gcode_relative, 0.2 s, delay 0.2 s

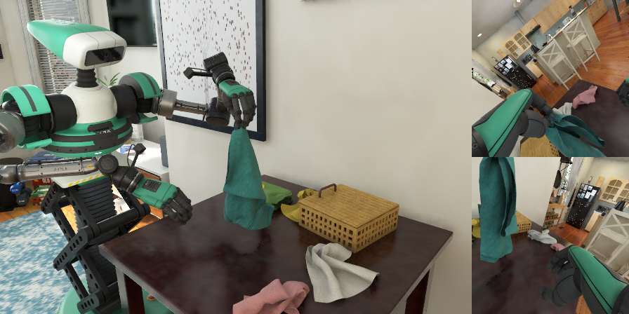R 555 -46 899, 8 42 -91, 94 27 21, 35, tips 15 22 124, 21 72 125, 4 72 125, -13 73 122, -27 75 109. L 584 164 1107, 25 -9 -96, -91 32 -26, 0, tips 5 -53 118, 18 -54 124, 3 -63 128, -13 -52 122, -28 -54 109. Camera 1264 -603 1352, -63 71 -32, 75 66 -3

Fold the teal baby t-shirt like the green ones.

T1 G91 G1 X0.3 Y12.4 Z2.2 A4.4 B0.9 C-3.9 S35.3
T2 G91 G1 X-0.3 Y-0.7 Z-2.9 A0.0 B0.0 C1.7 S0.0
